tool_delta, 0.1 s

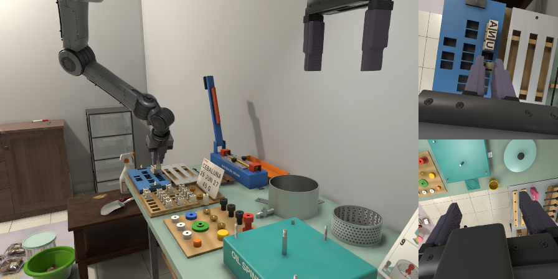R 190 -4 452, 0 100 0, 43 0 -90, 94. L -216 356 1162, -21 87 45, 90 0 43, 16. Base. Camera 455, 0 23 97, 100 2 0

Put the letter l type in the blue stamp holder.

R501500500 L509500520500500500494 B500500500
